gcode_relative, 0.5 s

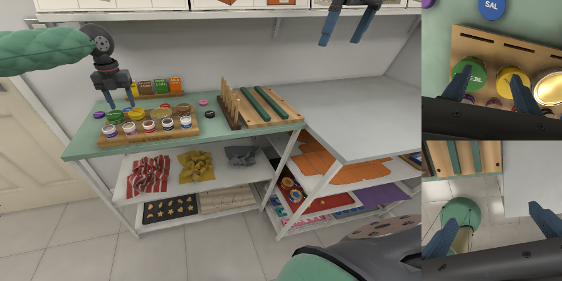R 505 -542 309, 0 0 -100, 0 -100 0, 110. L 769 100 89, 0 0 -100, -14 -99 0, 60. Base. Camera 138 -31 399, 70 -25 -67, -34 -94 0

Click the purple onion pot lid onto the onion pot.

T2 G91 G1 X71.8 Y90.7 Z-29.7
